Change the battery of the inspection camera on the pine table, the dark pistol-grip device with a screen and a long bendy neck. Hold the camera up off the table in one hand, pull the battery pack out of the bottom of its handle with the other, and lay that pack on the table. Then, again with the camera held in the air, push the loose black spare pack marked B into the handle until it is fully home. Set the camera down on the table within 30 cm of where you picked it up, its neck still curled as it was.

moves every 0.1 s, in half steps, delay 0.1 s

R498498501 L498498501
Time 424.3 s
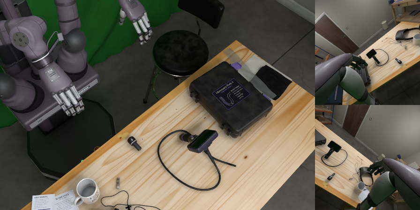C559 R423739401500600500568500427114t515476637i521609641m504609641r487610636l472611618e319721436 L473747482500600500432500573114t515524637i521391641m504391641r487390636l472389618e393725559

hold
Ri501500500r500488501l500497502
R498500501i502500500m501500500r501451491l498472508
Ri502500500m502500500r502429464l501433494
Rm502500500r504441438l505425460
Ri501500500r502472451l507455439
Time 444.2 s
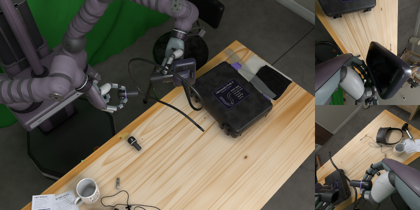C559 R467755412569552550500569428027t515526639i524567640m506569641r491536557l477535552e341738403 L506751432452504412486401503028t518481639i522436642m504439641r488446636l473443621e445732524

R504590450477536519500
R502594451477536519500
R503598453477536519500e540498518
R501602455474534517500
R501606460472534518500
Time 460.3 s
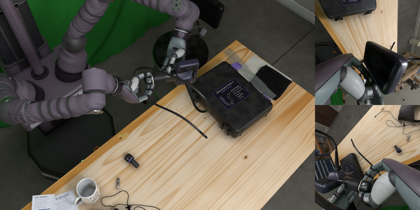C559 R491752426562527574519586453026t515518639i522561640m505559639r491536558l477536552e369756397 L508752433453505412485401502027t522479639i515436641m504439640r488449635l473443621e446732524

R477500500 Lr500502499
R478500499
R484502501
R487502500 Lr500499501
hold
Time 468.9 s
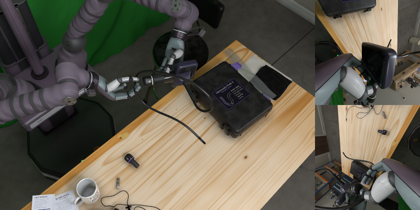C559 R479751422594500534507598482018t515525640i524558641m506559640r491532570l478532563e342752389 L506751432452504412486401503025t525477638i515434642m503440641r489452633l473443621e445732524

hold
R496498501
Rt500495500i500506500m500505500
R497496499503496503500t500487500i500514500m500513500 Lt488459484
R499494498505492507500
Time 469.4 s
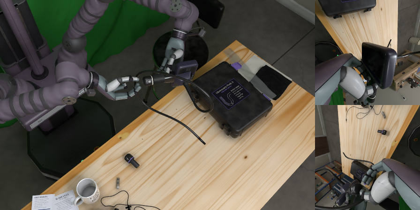C559 R479751422594500533506598482024t515523640i524562641m506562640r491532570l478532563e342751389 L506751432452504412486401503025t525477638i515434642m503440641r488450634l473443621e445732524

R501492497510488511500
R503490497513484514500i500502500
R504490494514482516500
R504490494514480516500
R504490494514480516500
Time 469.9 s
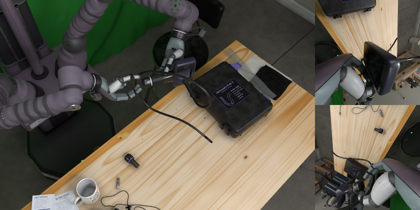C559 R480749422590506543498600491045t515512640i524572641m506572641r491532570l478532563e348755388 L506751432452504412486401503027t519478639i515435642m503438641r488450634l473443621e445732524

R502490495516480516500
R504490494516480516500 Lt495457482
R504490494516482516500
R512492498513486514500
R518496502508490510500
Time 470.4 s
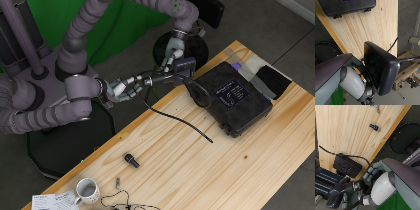C559 R481748421582511557486599501045t515512640i524572641m506572641r491532570l478532563e359760389 L506751432452504412486401503027t519478639i515435642m503438641r488450634l473443621e445732524

R524500509504494505500
R527502512
R525502510
R520502508
R510500505i500499500 Lt496457483i503535483
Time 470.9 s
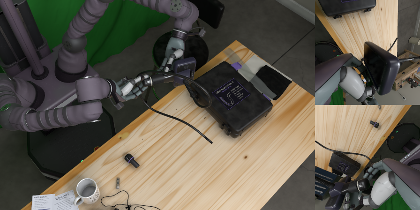C559 R487749423579512560482598503045t515512640i524573641m506572641r491532570l478532563e370762394 L506751432452504412486401503027t519478639i515435642m504438641r488450634l473443621e445732524

hold
hold
Rt500505500m500499500 Lt498456483i495537481m500518492
Ri500498499
Lt500456482
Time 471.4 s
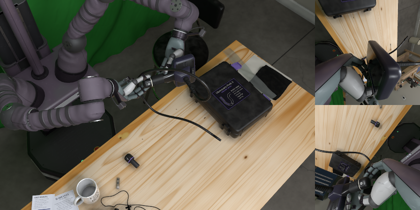C559 R488749423579512560482598503044t515514640i524574641m506572641r491532570l478532563e370762394 L506751432452503412487401504028t518479639i523435642m506438642r488450634l473443621e445732524

Rt500504500
Ri500499500
Rt500503500
Rt500503500 Lt501456482
Rt500503500
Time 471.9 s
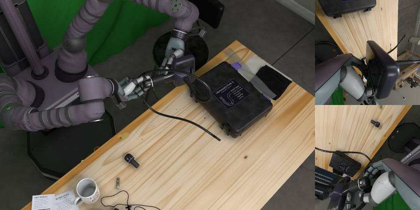C559 R488749423579512560482598503039t515520640i524575641m506572641r491532570l478532563e370762394 L506751432452503412487401503028t519479639i522435642m506438642r488450634l473443621e445732524

Rt500503500
Rt500503500 Lt502456482
Rt500503500
Rt500503500
Rt500503500
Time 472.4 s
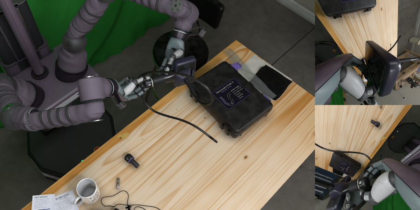C559 R488749423579512560482598503034t515524640i524574641m506572641r491532570l478532563e370762394 L506751432452504412487401503027t523479639i522435642m506439641r488450634l473443621e445732524

Rt500503500
Rt500503500
Rt500499500i499499500m500499500
Rt501516495i499490498m500491497r500501498l500500498 Lt500456482i497537482m499516492
Rt503528490i498484496m500485495r500500496l500500497
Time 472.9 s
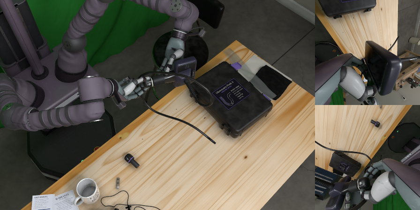C559 R488749423579512560482598503031t515526640i524573641m506571641r491532570l478532562e370762394 L506751432452504412486401503027t523479639i522435642m506439641r488450634l473443621e445732524

Rt502522493i499487497m500490497r500500496
R494502502499500498500t503526490i498486496m500490496r500500496l500501497 Li501536483m501517492
R492504503498502494500t503531487i498483495m499488495r500501496l500501497
R489508504498506488500t504536484i497481494m499486494l500501497
R486512507496508482500t505540482i497479493m499484494r500501497l500501497 Lt498458483i503535484
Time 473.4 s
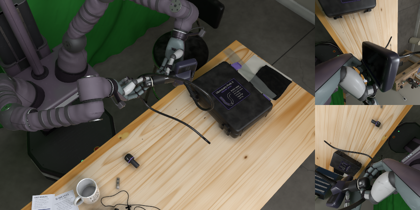C559 R488749424580511559484599503025t515528639i524571640m506566639r491533564l478533557e370762394 L506752432452504412486401503026t525478639i516435642m504439641r488450634l473443621e445732524

R484514508495508480500t505544479i497476492m500483493r500501497l500501497
R484516510493508479500t505545477i497475492r500501497l500501497 Li504534485
R484516510493508479500t505546476r500501497 Lt499458483i506532486m502518491
R484516510493506479500r500501498l499501498e451504475
R484514508496504482500 Li503534484
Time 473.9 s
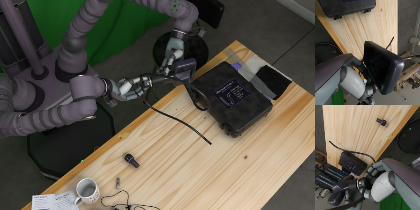C559 R486751425584501554499600499023t516529639i524571640m505564639r491534559l478534553e359763387 L506752432452505412485401503027t524479639i522435642m506438641r488450634l473443621e445731524

R486508507498504488500t504544477i496473490r500502499l499501499 Li493537481m499517493
hold
Lt503456482i502534484m500519493
R495502504
R497502503499498498500
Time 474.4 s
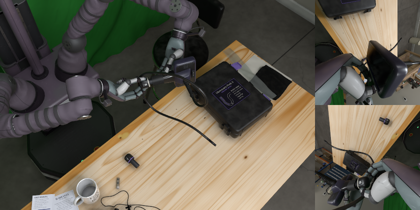C559 R485752426586496551506600498023t517530639i524572640m505564639r491536558l477535552e353763384 L506752433452505412485401503027t521479639i515435642m504438640r488450634l473443621e445731524

Li505532486m501519492
hold
hold
R499502503503498501500 Li499535483m500518493
R503502501505494502500
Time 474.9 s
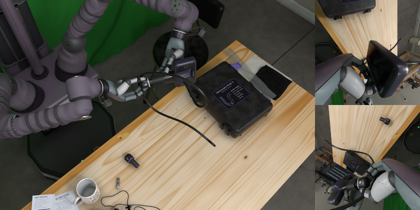C559 R485752426586495552507600498023t517530639i524572640m505564639r491536558l477535552e353763384 L506751433452505412485401503028t522479639i521435642m505438640r488450634l473443621e445731524

R511502502508492504500
R516502503510490503500 Lt502456482i495536482
R520504508508492504500
R524506513
R522508516 Li499535483m501519492
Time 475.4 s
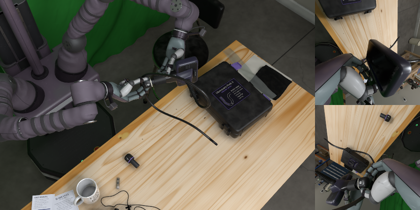C559 R488752426583495555504600504023t515529639i524571640m505564639r491536558l477535552e358766384 L507752433453505412485401502027t525479639i520435642m504438640r488450634l473443621e445731524

R522510514
R515508512 Li500534484
Rt504545477i496475492 Lt496455481i502533486m501517494
hold
hold
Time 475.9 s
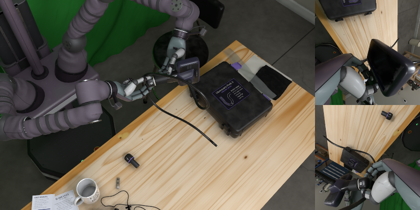C559 R491753427583495555504600504023t513529639i524570639m505563638r491536558l477535552e361766386 L508752434453506412484401502027t526478639i516436641m504437640r488450634l473443621e445731524

hold
R501504508
R498506505
R490506501
R485506499
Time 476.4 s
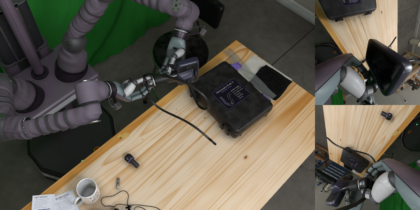C559 R490753426583495555504600504023t513529639i524570639m505563638r491536558l477535552e361766386 L508752434453506412484401502026t525477639i514435641m503437641r488450634l473443621e445731524

R482506498
R482506498t507545477m501486494
R485506499
R487506500500498500500
Lt499457481i505534485m502520492
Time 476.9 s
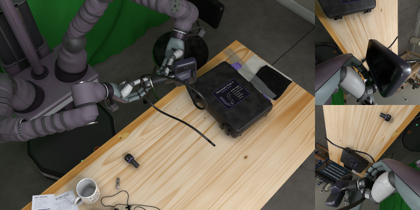C559 R488753425583494555504600504023t514529639i524570639m506564639r491536558l477535552e358767384 L506752433452505412485401502027t523477639i514435642m502436641r488450634l473443621e445731524

hold
hold
hold
hold
R490504501t507545477m500484492 Lt500457481m501521490
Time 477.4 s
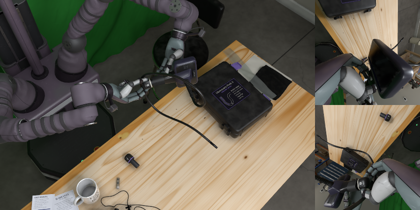C559 R487753425583494556505600504023t513529638i524571640m506564639r491536558l477535552e358767384 L506752432452505412485401503028t523477639i520434642m504436642r488450634l473443621e445731524

R485502501499500504500
R476502498498500507500
R467502497499500509500 Lt501457481i498535484
R458504494499500509500
R450506490
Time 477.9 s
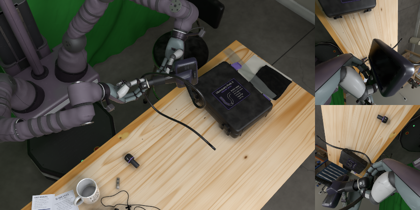C559 R484753425583496555502600504023t513530638i524571640m506565639r491536558l477535552e355766383 L506751432452504412486401503027t526478639i523435642m505436642r488450634l473443621e445731524

R440506479 Li495536483
R429506467
R422504447499498503500t508543478i496472490m500482492
R417508431t508537483i496475492m500485494r500500499l500501499 Lt490462484i504534484m501515492
R415512419t507532486i496478493m500488495 Lt483469487i506534484m501513494
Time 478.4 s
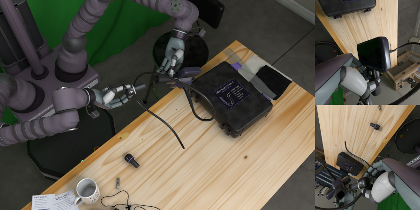C559 R471755417583499555499600503023t513530638i524572640m506565639r491536558l477535552e344767379 L506751432452504412486401503013t541467635i513436642m503444639r488450634l473443621e445731524

R414514418t507537483i496476492m500486494 Lt479472489i506532486
R416514417t506541479i496473490m500484493 L499502496504500492500
R416512417t505543478i496471490m500483493l500500501 L501508491511500488500t477472489i506534484
R415514415 L504516482520500478500t477472489i506536483
R415514415e432526494 L508524474527500474500t476471488i505537482
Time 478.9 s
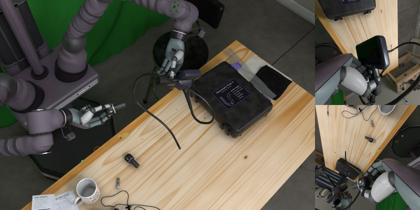C559 R452758399583499555499600503023t516531638i523573640m505565639r491536557l477536552e327773375 L506753431452509413483402499012t540467635i517433643m503448637r488450634l473443621e445731524

R415514415 L510530469532498470500t479470488i500539482m501502499
R419512418 L512536468534496469500t490470487i498545480m500499501
R432510433t503537483i498474491m501487494l500500499 L514544466534494471500t498471487i497548478m500498502
R449508450t502534485i498476492m501489495 L515548463534494471500
R472504474 L515554459535494473500
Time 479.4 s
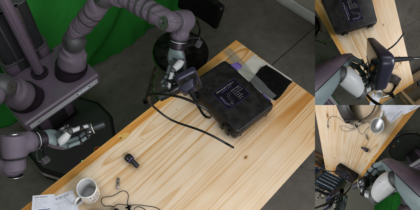C559 R436762381583499555499600503023t516530638i524573640m506565639r491536557l477536552e313779374 L510762424459539418463410475012t519468637i522426644m505455633r488450634l473443621e445732517

Rt502529488i497478493m501491496 L513558459535494473500t502471487
L513562457537492472500
R499498503m500490496l500500501 L511566458537492472500
L509568459538494474500t503470487i496548478
L506572458536494475500
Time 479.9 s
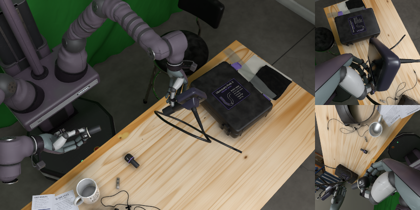C559 R433762379583499556499600503024t515530638i524572640m506566639r491536557l477536552e311780374 L514778416473568432450429450013t520469637i522427643m505456633r488450634l473443621e445734505

L507574459536494475500t504470487m500497503
L505576460538496474500
L504576463537496472500t504463483i497553476m500502503r501504499l500507500
L503576465537498472500e497538425
L500578468535498473500
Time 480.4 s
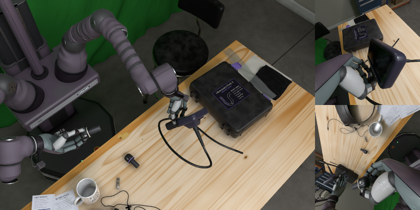C559 R433762378583499556499600503024t515530638i524572640m506566639r491536557l477536552e311780374 L516796407489588454441457432011t524469637i521427643m505459633r488452634l473447621e444739489

L500580470536500475500
L499582473535500473500t497466484i499555475m500499502r500502500l500501500
L500580477537502472500
L500580481533502474500
L500578487530502477500t497465484i499556475m500500501r500502500l500502500
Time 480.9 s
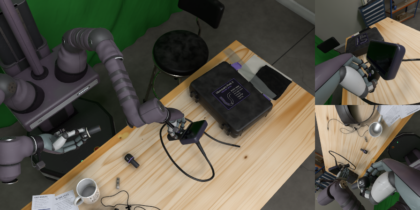C559 R433762378583499556499600503024t515530638i524572640m506566639r491536557l477536552e311780374 L517815402506598480435489425009t528467637i519427643m505461634r489455633l473450621e442748473

L499572492522502484500
L499564498513502489500
L501548502t497464483i499557474m500501500r500502500l500502500
L499534503
L499518503t499464484i499556476m500503499
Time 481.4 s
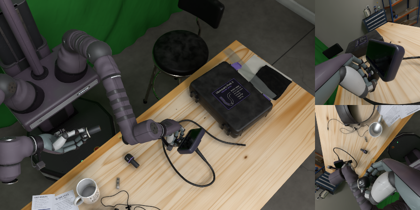C559 R433762378583499556499600503024t515530638i524572640m506566639r491536557l477536552e311780374 L518830401515599493434505425009t527467637i519426643m505461634r488458633l473453621e440757463

Lr500502499
hold
hold
hold
hold
